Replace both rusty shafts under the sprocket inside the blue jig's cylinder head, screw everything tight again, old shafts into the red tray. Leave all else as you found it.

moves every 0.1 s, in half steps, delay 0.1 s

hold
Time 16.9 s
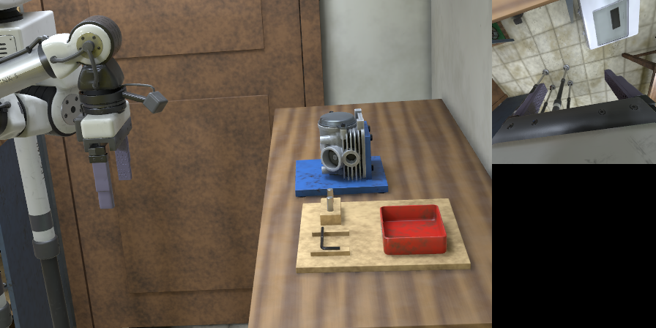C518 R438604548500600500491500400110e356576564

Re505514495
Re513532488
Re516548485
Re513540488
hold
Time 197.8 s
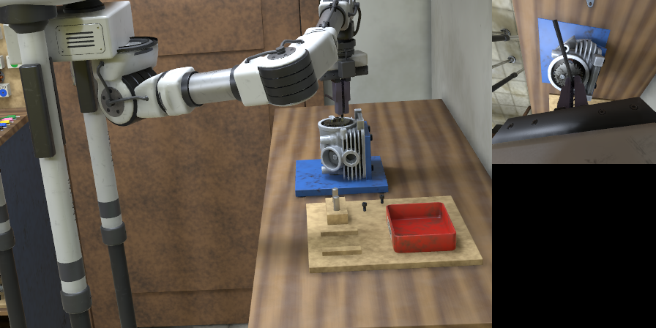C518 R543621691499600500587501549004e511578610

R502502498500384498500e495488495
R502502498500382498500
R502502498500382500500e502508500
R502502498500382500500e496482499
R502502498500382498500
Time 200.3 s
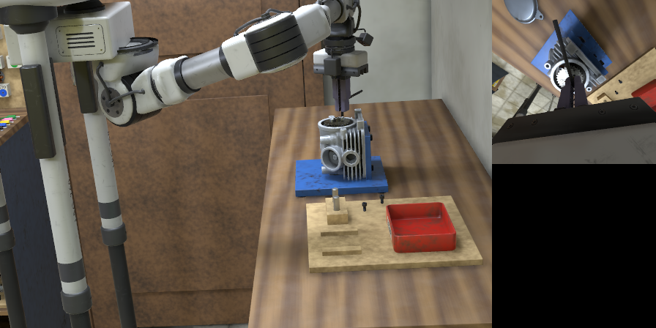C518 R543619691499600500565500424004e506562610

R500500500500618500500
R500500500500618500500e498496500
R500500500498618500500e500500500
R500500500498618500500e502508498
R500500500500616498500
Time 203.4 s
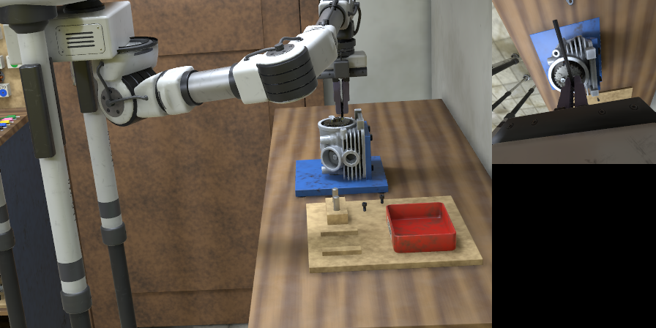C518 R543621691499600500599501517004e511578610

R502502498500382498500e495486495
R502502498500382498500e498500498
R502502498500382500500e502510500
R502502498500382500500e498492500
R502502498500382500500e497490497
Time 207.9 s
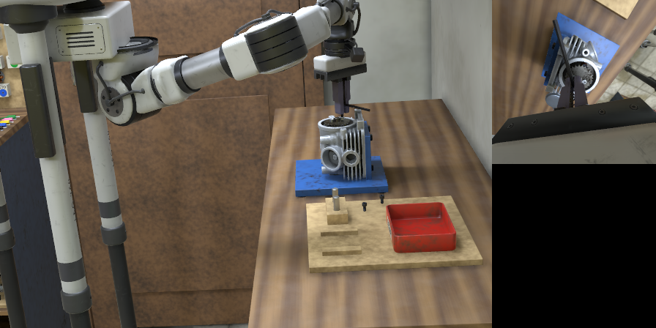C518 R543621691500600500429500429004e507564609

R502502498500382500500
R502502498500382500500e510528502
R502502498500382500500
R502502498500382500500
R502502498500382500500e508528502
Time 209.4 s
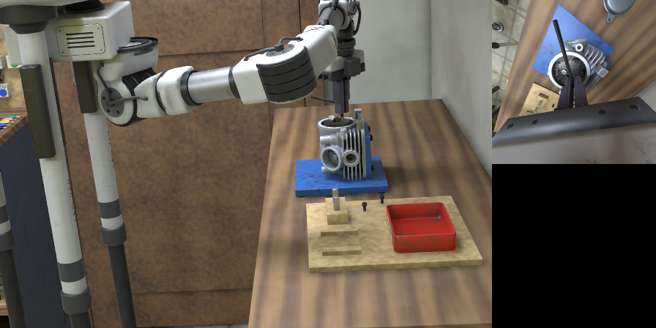C518 R543620691499600500559500581004e510577609

R502502498500382500500e500498500
R502502498500384498500e497488497
R502502498500384498500e498498498
R502502498500382500500
R502500498500390500500e504520501
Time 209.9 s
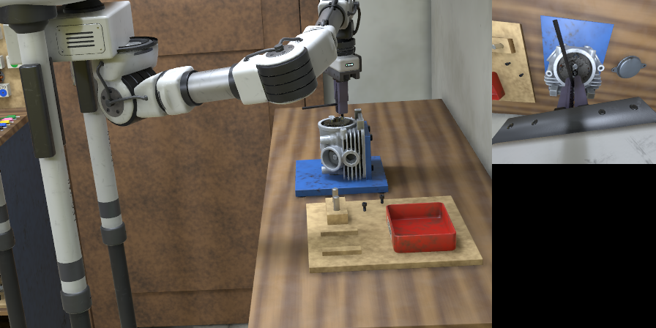C518 R543620691499600500464500593004e510577609

R502494498500432500500
R502490498500484498500
R502490498500544498500
R500496500500590500500e495478497
R498500502500610500500
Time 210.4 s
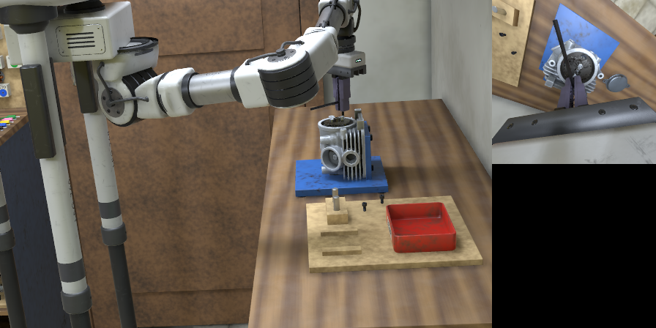C518 R543619691500600500449500586004e511579610

R500500500498614500500e494474499
R500500500500614500500e494472501
R500500500500614500500e492468500
R500500502500614500500
R500498500500614500500e492472500
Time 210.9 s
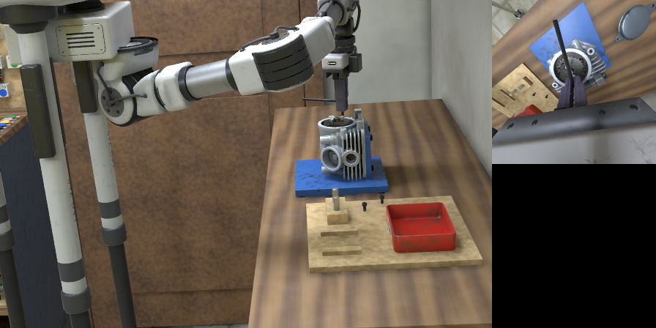C518 R543619691500600500559500581004e508570609

R500500500500614500500
R500500500500606500500
R500502500500568500500
R500504500
R500508500500504500500
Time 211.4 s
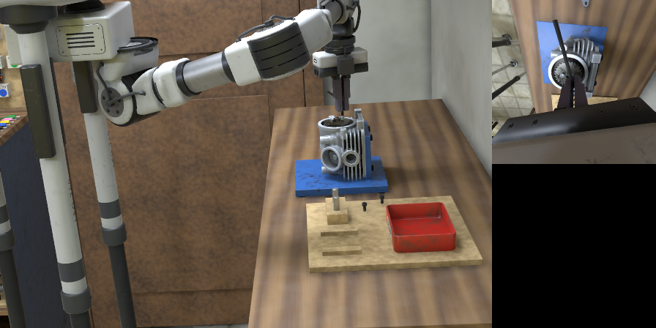C518 R543619691500600500598500521004e507566610

R500508500
R502506500
hold
hold
R500502500500452500500
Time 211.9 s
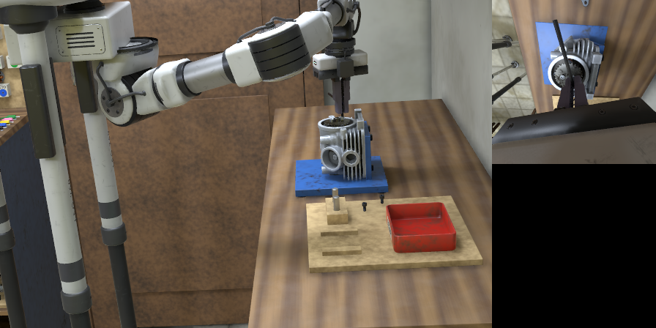C518 R543620691499600500598501521004e508567610

R500502500500406500500
R500502500500388500500e507528497
R500502498502386500500
R500502498502386500500e505526497
R500502498500388500500
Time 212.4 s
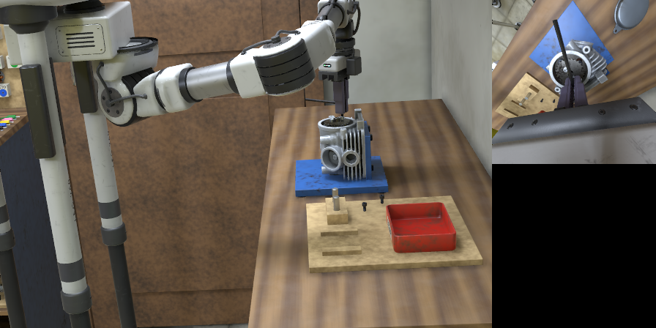C518 R543620691499600500547500588004e509573609

R500502498500386500500e506524501
R500502498500394500500
R500502498500434500500
R500502500500476500500
hold
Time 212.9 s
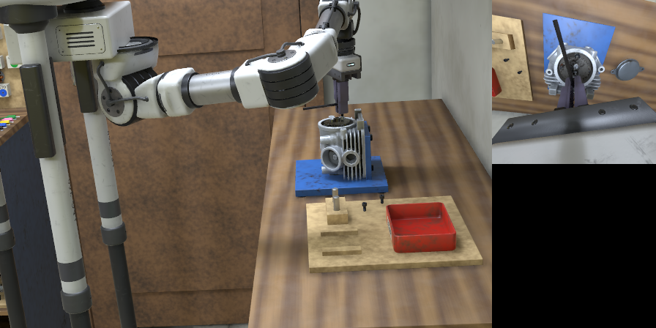C518 R543620691500600500468500595004e511579609

hold
R500498500498506500500
R500494500498510500500e498488500
R500488500e496480499
R500482500500510500500e490460498
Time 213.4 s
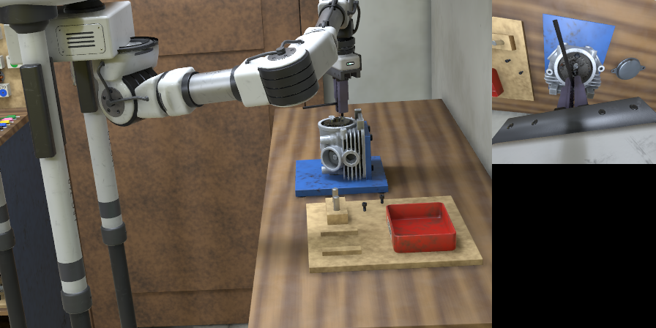C518 R543619691500600500472500596004e510577610

R500480500500546500500e488450499
R498484502500588500500e486450499
R496488501500606500500e488460499
R496492501500608500500e492478498
R496494501500610500500
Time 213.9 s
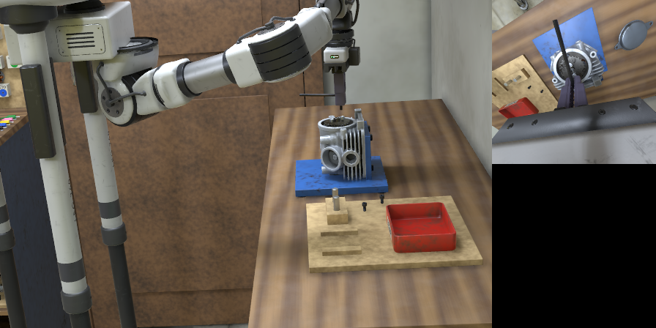C518 R542615691500600500535501594004e508567610

R496494501500610500500
R496496501500610500500e487466501
R496498501500610500500e490474500
R494498501500610500500e498500498
R494500501500610500500e502508498
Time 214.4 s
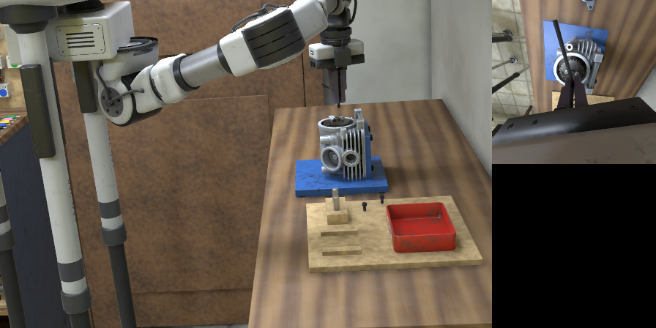C518 R541614691500600500600500508004e506561610

R496502501500610500500
R494500501500610500500e500504498
R494500499500610500500
R496502499500610500500e498500498
R494502501500612500500e498498500
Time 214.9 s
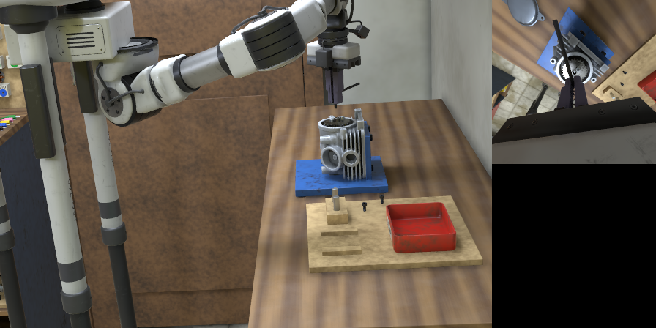C518 R539615691500600500566500425004e505561609

R494502501500612500500e500506498
R494502499500610500500e500504498
R496502499500610500500e498496498
R496502499500610500500e500504498
R496502499500610500500
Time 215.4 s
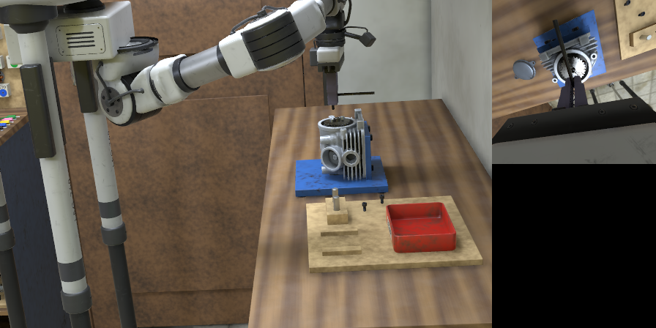C518 R538615692499600500469500405004e505561609

R496504499500610500500e500506498
R496502499498604500500
R498502502500564500500
R500500502500524500500
hold
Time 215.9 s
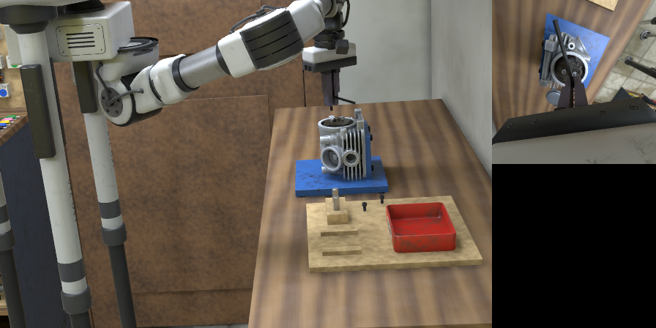C518 R537616692499600500410499457004e505561609

hold
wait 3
R500510498
R500518498
R500520500
R500516500
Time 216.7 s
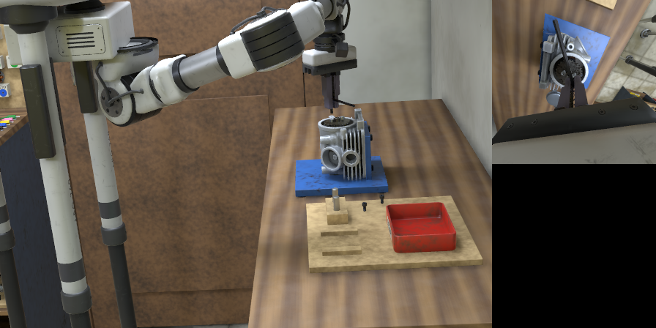C518 R537618691499600500410499457004e505562608

R500512500
R500508500
hold
R500504500
R500506500
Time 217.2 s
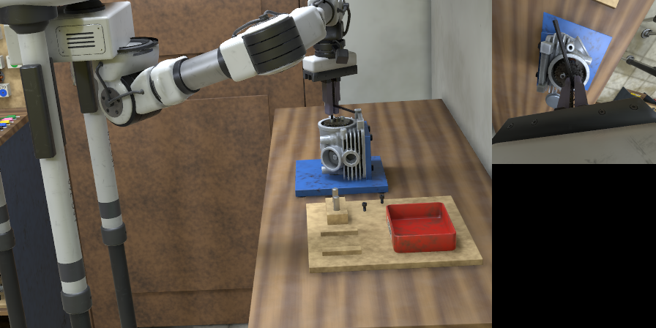C518 R537621691499600500410499457004e505563608

R500506500
hold
hold
R500502500500500498510
R500502500500500500507
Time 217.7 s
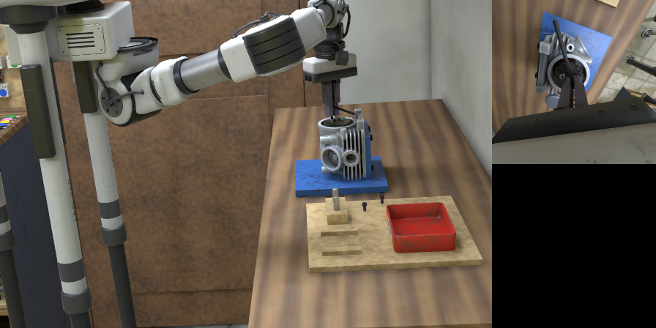C518 R537622691500600500410500457004e505563608

hold
hold
hold
hold
R503498497
